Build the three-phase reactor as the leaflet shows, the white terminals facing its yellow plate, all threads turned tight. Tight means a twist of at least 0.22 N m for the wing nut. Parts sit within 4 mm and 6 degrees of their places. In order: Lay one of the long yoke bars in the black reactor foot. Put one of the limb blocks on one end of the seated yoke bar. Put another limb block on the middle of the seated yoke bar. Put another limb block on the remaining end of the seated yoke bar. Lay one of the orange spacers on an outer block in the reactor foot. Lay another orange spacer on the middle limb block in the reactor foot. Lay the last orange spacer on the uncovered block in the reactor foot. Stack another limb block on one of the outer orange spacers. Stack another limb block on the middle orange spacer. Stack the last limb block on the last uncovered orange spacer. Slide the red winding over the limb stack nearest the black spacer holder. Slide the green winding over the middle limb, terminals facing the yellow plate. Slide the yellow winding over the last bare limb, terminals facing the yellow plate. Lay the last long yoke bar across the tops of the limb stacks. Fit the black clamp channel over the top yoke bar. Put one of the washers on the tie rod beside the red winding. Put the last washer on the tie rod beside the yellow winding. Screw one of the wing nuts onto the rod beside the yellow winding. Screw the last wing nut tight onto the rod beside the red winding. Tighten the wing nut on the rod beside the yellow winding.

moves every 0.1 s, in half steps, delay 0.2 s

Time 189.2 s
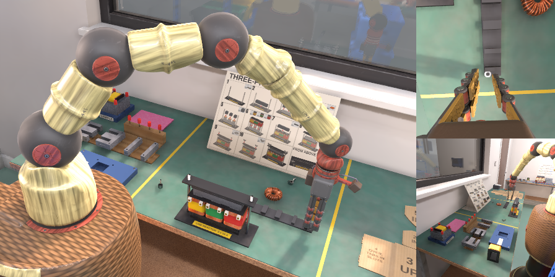C533 R589704457499600500542500591031e510566442

hold
hold
hold
hold
R501506502500500500490
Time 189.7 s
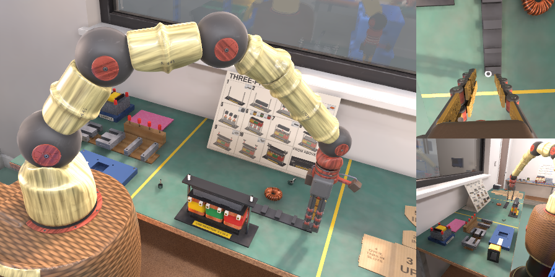C533 R589704457500600500542500591036e510566442

R504516505500500500488
R504524505
R502520503
R498518501
R497514500
